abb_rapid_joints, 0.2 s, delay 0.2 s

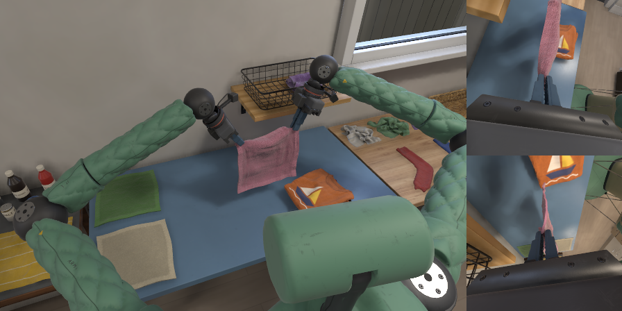R joints 105 66 -81 113 -62 91 -37, 657 -315 1115, 1 37 -93, -100 2 0, 6. L joints 92 30 -69 111 104 -73 -8, 659 -104 1114, 0 -59 -81, -100 1 -1, 4. Torso joints 533. Base. Camera -73 221 1714, 71 -29 -64, -39 -92 -1
T_ROB_R: MoveAbsJ [104.7,66.5,-81.1,113.1,-62.0,90.8,-37.4], vmax, fine, tool0;
T_ROB_R: g_MoveTo 5.8;
T_ROB_L: MoveAbsJ [92.0,29.9,-69.1,111.0,103.9,-73.5,-7.8], vmax, fine, tool0;
T_ROB_L: g_MoveTo 4.1;
Set_torso [533.1];
Set_base [0.0,0.0,0.0];

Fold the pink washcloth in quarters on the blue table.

T_ROB_R: MoveAbsJ [105.6,61.2,-82.5,114.4,-62.6,87.2,-31.9], vmax, fine, tool0;
T_ROB_R: g_MoveTo 7.4;
T_ROB_L: MoveAbsJ [90.7,36.5,-67.7,113.1,107.1,-74.9,-12.0], vmax, fine, tool0;
T_ROB_L: g_MoveTo 0.0;
Set_torso [528.1];
